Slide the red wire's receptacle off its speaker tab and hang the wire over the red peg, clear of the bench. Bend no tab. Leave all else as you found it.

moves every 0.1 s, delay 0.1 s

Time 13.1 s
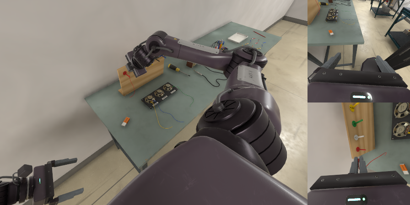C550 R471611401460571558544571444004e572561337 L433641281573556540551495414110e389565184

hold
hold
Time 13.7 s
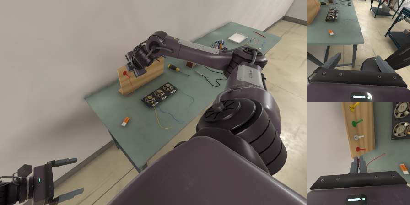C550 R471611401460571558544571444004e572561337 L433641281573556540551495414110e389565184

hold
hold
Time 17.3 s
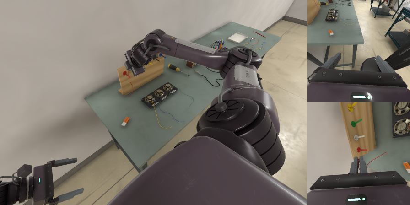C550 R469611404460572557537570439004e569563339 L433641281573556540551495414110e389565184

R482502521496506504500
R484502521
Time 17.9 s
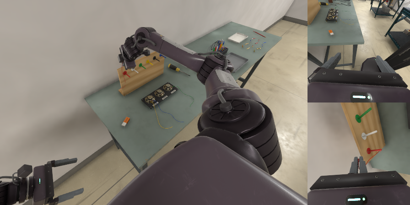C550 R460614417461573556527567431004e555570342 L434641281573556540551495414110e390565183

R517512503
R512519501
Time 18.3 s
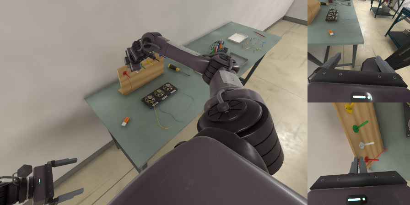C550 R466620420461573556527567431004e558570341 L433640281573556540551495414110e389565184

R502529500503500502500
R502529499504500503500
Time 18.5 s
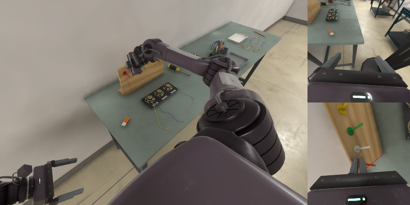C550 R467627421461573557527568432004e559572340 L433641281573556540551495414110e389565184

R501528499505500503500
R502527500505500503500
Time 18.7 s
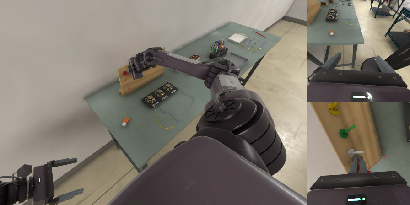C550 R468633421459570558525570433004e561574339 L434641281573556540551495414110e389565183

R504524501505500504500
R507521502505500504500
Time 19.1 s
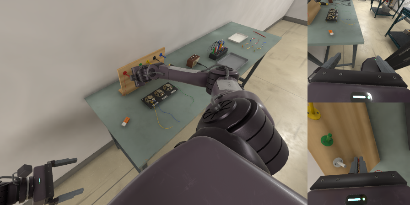C550 R469645422456564563521576439004e562578337 L433641281573556540551495414110e389565184

R505506501
hold
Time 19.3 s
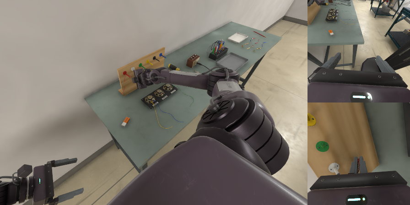C550 R471648423455561565520578441004e562579336 L433641281573556540551495414110e389565184

R500499499
hold
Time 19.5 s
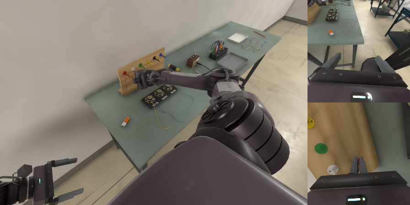C550 R472649423455561565520578441004e562579336 L433641281573556540551495414110e389565184

hold
hold
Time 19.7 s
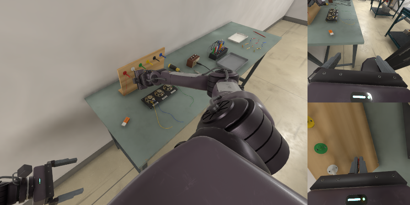C550 R472649423455561565520578441004e562579336 L433641281573556540551495414110e389565184

hold
hold
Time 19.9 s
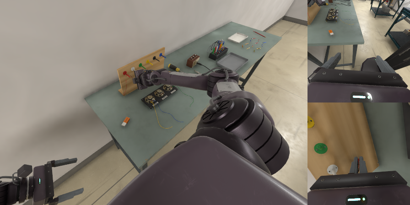C550 R472649423455561565520578441004e562579336 L433641281573556540551495414110e389565184

hold
hold
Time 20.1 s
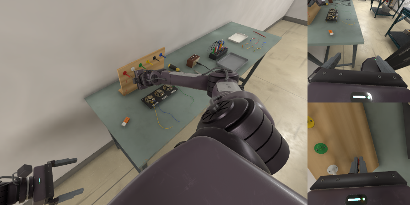C550 R471649423455561565520578441004e562579336 L433641281573556540551495414110e389565184

hold
hold
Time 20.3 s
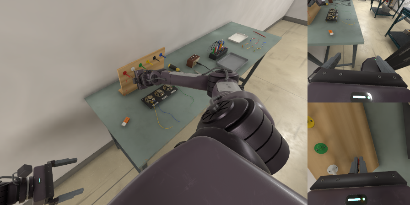C550 R472649423455561565520578441004e562579336 L433641281573556540551495414110e389565184

hold
hold
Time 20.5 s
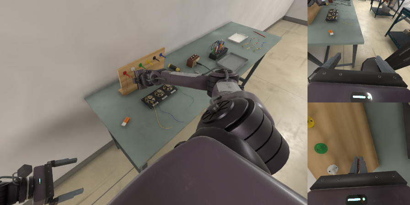C550 R471649423455561565520578441004e562579336 L433641281573556540551495414110e389565184

hold
R500499498500500501517
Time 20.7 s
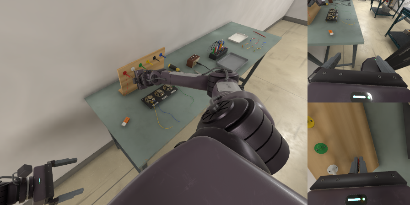C550 R471649423455561565520578441004e562579336 L433641281573556540551495414110e389565184

hold
R501498499
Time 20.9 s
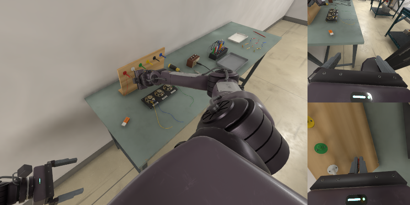C550 R471649423454560565519578441004e562579336 L433641281573556540551495414110e389565184

hold
hold
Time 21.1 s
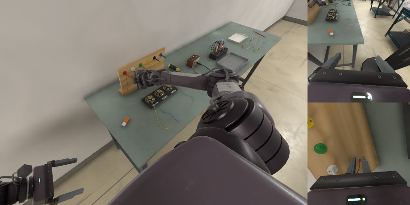C550 R472649423454560565519578441022e562579336 L433641281573556540551495414110e389565184

R502499497
R506498496501500500503
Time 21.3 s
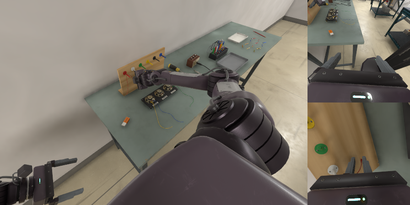C550 R472649424454560565519578441021e562579336 L433641281573556540551495414110e389565184

R514496493
R522495490500500500508
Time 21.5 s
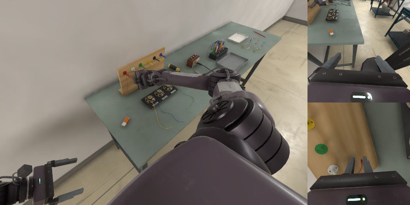C550 R473649423454560566519579442024e564579336 L433641281573556540551495414110e389565184

R526490485
R527485480500500500510
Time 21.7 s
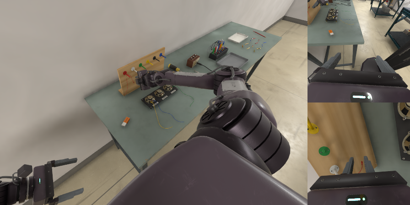C550 R477648421454560566519579441032e568576335 L434641281573556540551495414110e389565183

R527482476
R526482475
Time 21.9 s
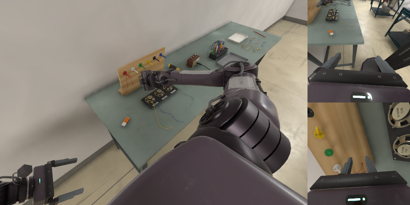C550 R483645417454560566519579441043e574569334 L433641281573556540551495414110e389565183

R519486480
R511492487
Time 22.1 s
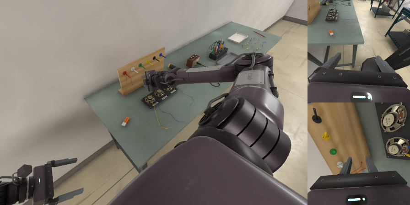C550 R489641412454560566519579442042e579561333 L433641281573556540551495414110e389565184

R504496494
R501498498500500500503
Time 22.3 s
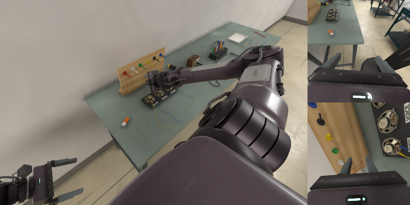C550 R492639409454560566519579441042e581556333 L433641281573556540551495414110e389565184

hold
hold
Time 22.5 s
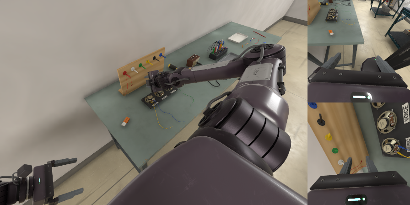C550 R492639409454560566519579441042e581556332 L433641281573556540551495414110e389565184

hold
hold
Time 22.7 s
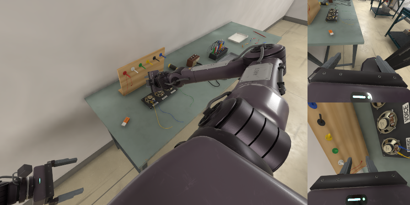C550 R492639409454560566519579441042e582556332 L433641281573556540551495414110e389565184

hold
hold
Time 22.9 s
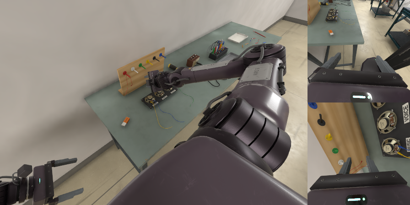C550 R492639409454560566519579441045e581556332 L433641281573556540551495414110e389565184

hold
hold
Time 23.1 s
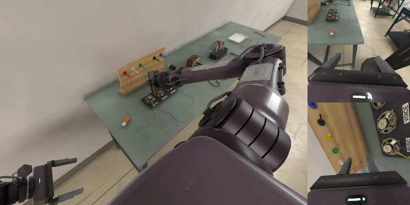C550 R492639409454560566519579441045e581556332 L433641281573556540551495414110e389565184

hold
hold
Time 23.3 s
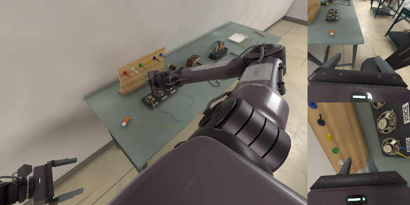C550 R492639409454560566519579441045e581556332 L433641281573556540551495414110e389565184

hold
hold
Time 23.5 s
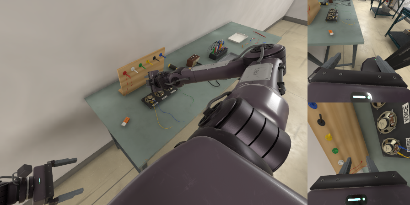C550 R492639409454560566519579441045e581556332 L433641281573556540551495414110e389565184

hold
hold
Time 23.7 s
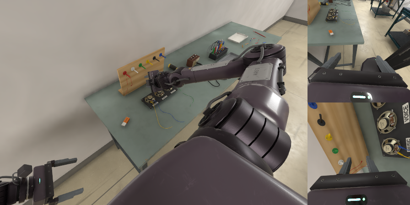C550 R492639409454560566519579441045e581556332 L433641281573556540551495414110e389565184

done
